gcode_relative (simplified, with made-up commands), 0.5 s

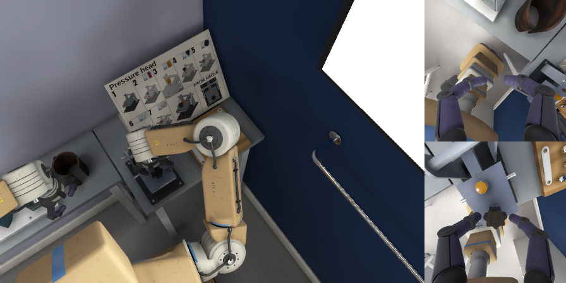R 367 -203 965, -1 0 -100, -31 -95 0, 51, tips 0 -34 146, 0 34 146. L 366 75 1025, 0 0 -100, 70 -71 0, 27, tips 0 22 130, 0 -21 131. Base. Camera -68 -207 2080, 37 -17 -91, -42 -91 0

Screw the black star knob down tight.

T1 G91 G1 X-0.2 Y-0.1 Z-0.3 A0.1 B0.0 C62.8 S51.7
T2 G91 G1 X0.0 Y0.0 Z0.0 A0.0 B0.0 C0.0 S27.4
